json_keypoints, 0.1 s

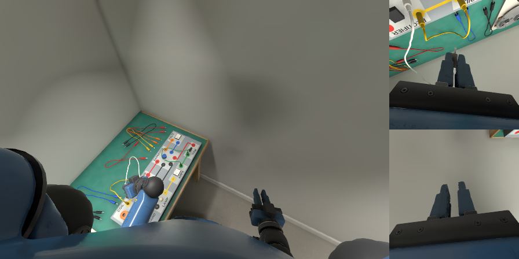R 284 -216 255, 87 0 -49, 0 100 0, 18. L 246 345 164, 8 73 -68, -73 51 46, 10. Base. Camera 101 11 900, 57 9 -82, 16 -99 0
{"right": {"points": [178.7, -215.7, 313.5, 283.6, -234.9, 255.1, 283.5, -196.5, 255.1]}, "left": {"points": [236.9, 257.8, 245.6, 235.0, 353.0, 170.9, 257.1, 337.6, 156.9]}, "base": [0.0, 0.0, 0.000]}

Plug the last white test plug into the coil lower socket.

{"left": {"points": [218.5, 248.0, 233.4, 219.7, 340.0, 155.6, 236.7, 331.3, 148.2]}, "base": [0.1, -0.2, 0.000]}
